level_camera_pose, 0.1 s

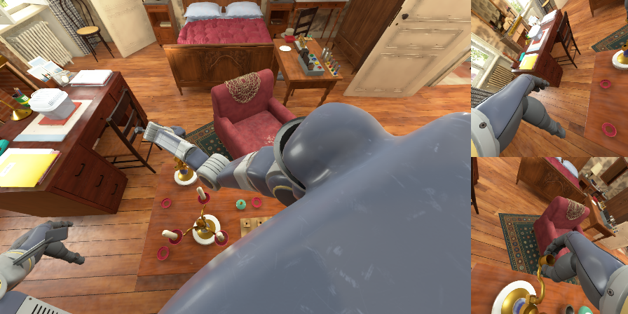R -306 663 517, -2 100 1, 16 0 99, 18, tips 15 31 124, 23 63 125, 6 65 125, -10 42 56, -22 42 51. L -443 486 35, 0 100 0, 71 0 -71, 96, tips 15 12 123, 21 -106 124, 4 -106 125, -13 -107 122, -28 -104 102. Base. Head -45 57. Camera 871, 0 84 54, 100 0 0
R423666379498600501516500599018t500500500i500500500m500500500r500500500l500500500 L389621259500600500571500429096t500500500i500500500m500500500r500500500l500500500 B500500500 E500500

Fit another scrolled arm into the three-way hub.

R423667379498600501517500599003t503528488i498484494m500486494
